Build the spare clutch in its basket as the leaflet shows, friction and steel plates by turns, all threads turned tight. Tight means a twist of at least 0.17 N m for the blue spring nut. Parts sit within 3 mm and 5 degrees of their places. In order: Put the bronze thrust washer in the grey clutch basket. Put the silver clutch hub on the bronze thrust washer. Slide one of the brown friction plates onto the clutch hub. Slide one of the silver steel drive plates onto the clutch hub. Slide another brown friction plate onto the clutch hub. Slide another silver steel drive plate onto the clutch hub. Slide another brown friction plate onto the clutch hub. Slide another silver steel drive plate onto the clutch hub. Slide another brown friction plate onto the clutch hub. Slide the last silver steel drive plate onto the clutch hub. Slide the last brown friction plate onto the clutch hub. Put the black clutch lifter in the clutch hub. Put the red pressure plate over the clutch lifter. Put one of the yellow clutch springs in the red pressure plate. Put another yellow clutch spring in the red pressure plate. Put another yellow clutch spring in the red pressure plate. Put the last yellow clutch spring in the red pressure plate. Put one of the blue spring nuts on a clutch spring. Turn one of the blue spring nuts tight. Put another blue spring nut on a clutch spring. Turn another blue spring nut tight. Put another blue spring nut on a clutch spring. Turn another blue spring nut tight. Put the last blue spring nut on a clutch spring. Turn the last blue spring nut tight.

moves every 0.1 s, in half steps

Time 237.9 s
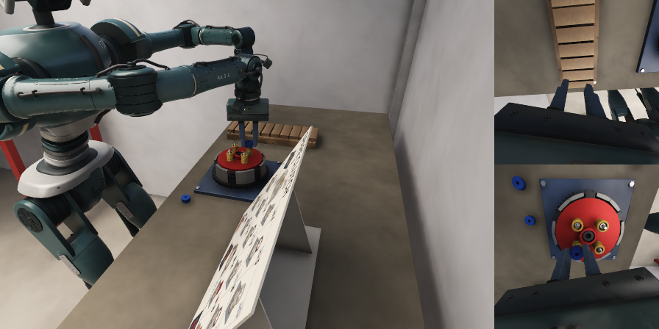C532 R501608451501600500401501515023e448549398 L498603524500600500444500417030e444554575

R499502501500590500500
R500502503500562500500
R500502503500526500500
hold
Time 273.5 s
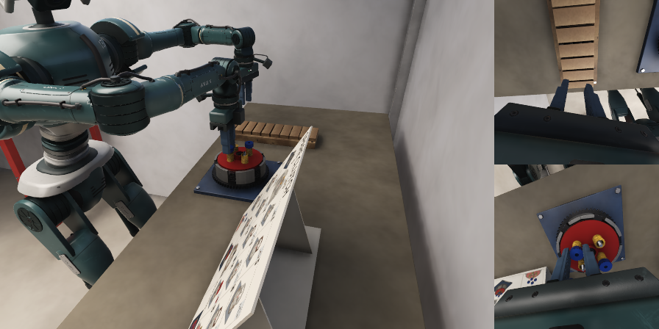C532 R487608444500600501544499590023e446551381 L498603524500600500444500417030e444553575

R501504499497596500500
R501506499499596501500
R503504497499598501500
R503504497497598500500
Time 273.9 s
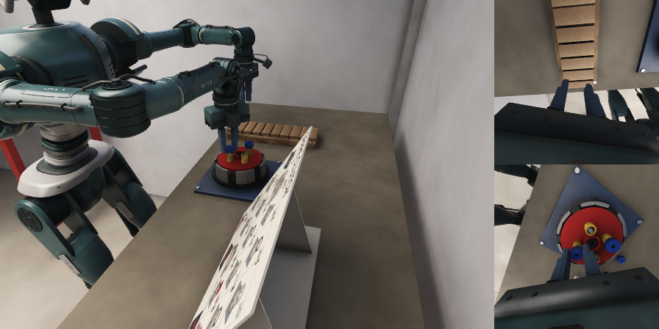C532 R487608444500600501592500538023e446552381 L498603524500600500444500417030e444553575

R501504496497596500500
R502504494497596500500
R500504494497596500500
R498504493497596500500
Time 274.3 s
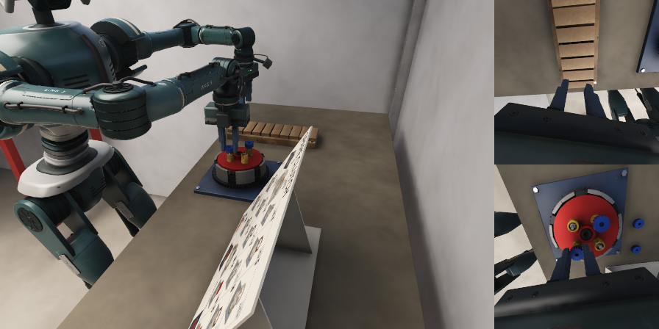C532 R488608444501600501595500469023e446553381 L498604524500600500444500417030e444553575

R498504493499596501500
R498504496499598501500
R498504496497598500500
R497506497497596500500
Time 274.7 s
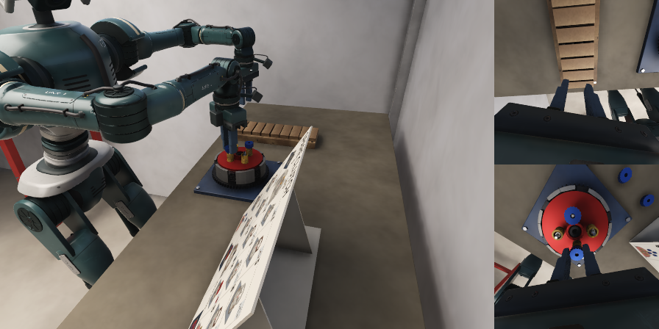C532 R488608444501600501551500414023e446555381 L498604524500600500444500417030e444553575

R496504496499596501500
R496504496499596501500
R497504497499596501500
R496504499499596501500
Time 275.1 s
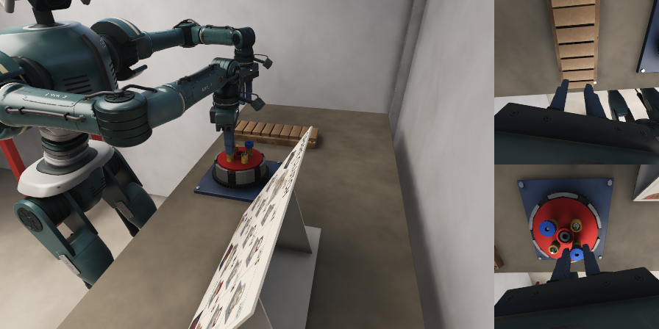C532 R488608444501600501482501402023e446557381 L498604524500600500444500417030e444553575

R496504499499596501500
R496506499499596501500
R496504499499596501500
R497504500499596501500
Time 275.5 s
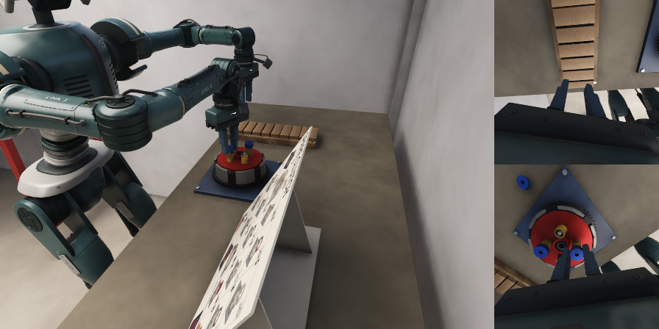C532 R488608444501600501422501438023e446559381 L498604524500600500444500417030e444553575

R497504500499596501500
R497504500499596501500
R497504500499596501500
R499504501499596501500
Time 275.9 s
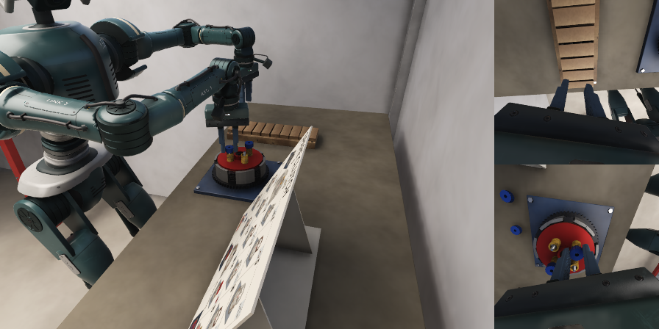C532 R487608444501600500400501504023e446561382 L498603524500600500444500417030e444553575

R499504501499570501500
R499504501499532501500
hold
hold
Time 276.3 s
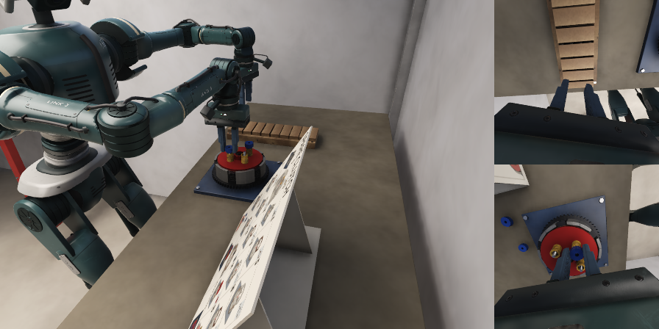C532 R487608444500600500404500528023e445562382 L498603524500600500444500417030e444553575

R499504501501450501510e501490499
R499504501501400501509
R500504500500380500500
R500500500500380500500
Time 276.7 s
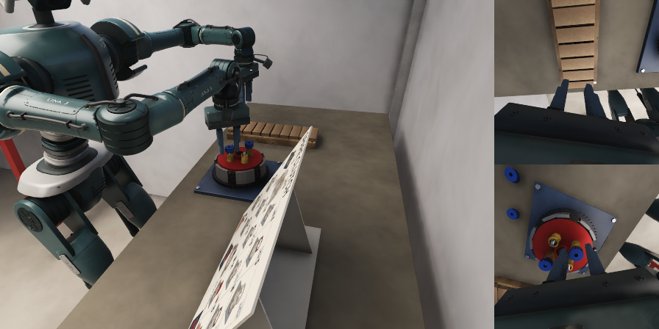C532 R487609444501600500408501460032e446561382 L498604524500600500444500417030e444553575

R500500500501380501500
R500500500501380501500e503490503
R500500500500380500500
R500500500500380500500
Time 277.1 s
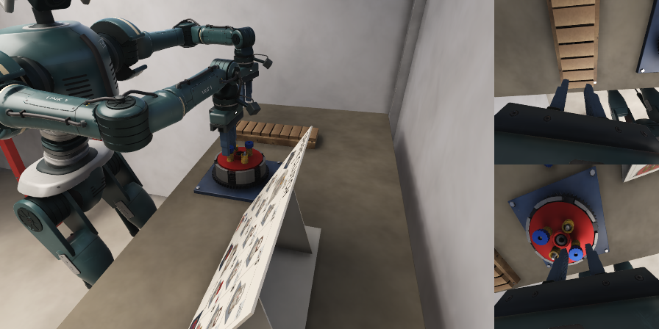C532 R487609444500600500473500404032e446559381 L498603524500600500444500417030e444553575

R500500500500380500500e503488503
R500500500501380501500
R500500500501380501500
R500500500501380501500
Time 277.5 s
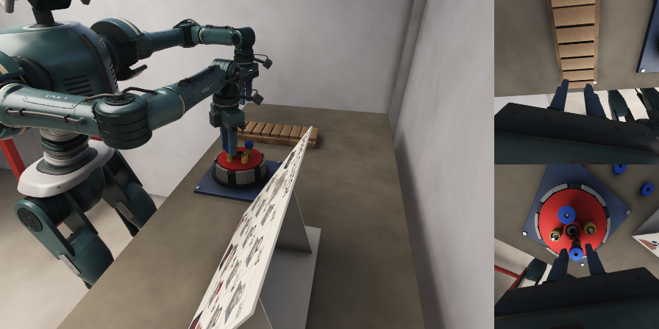C532 R487609444500600500558500419032e446558381 L498604524500600500444500417030e444553575

R500500500500378500500
R500500500500380500500e501490501
R500500500500380500500
R500500500500380500500
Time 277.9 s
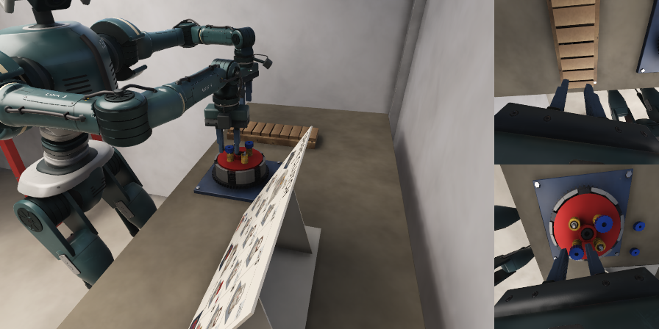C532 R487609444500600500600500495032e446557381 L498604524500600500444500417030e444553575

R500500500501380501500
R500500500501380501500e501490501
R500500500500380500500
R500500500501380499500
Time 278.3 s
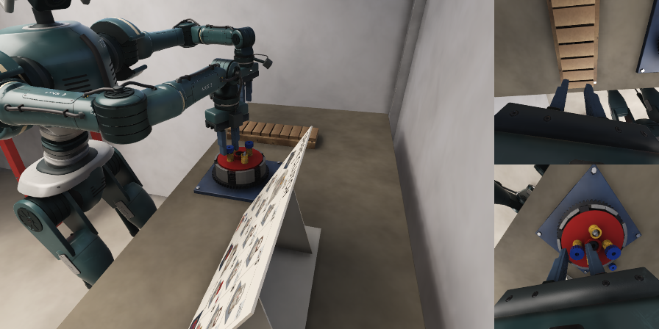C532 R487609444500600500567500574032e446555381 L498603524500600500444500417030e444553575

R500500500501380501500
R500500500501380501500
R500500500501380501500e500496500
R500500500500380500500
